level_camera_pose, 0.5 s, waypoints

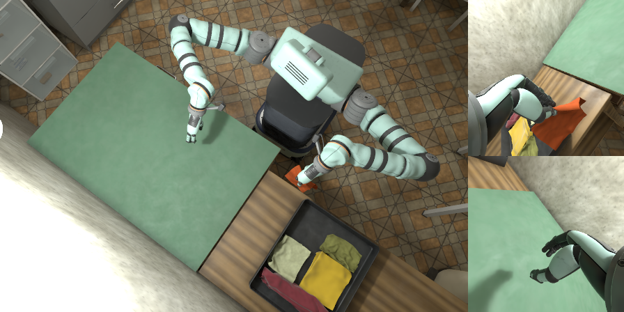R -154 1121 370, -1 100 -2, -45 -2 -89, 40, tips 13 13 105, 17 66 105, 3 66 105. L 220 1067 186, -3 100 -2, 75 4 66, 0, tips 12 -26 104, 18 -37 104, 4 -35 104. Base. Camera 1245, -1 97 25, 100 1 0
R462780343499600498455498411040t500500500i500500500m500500500 L555767296497600498575504566000t500500500i500500500m500500500 B500500500

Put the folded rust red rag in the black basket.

R461780343499600498455498411040 L555767296498600498575503566000t504467484i497520488m501508494 B493599501
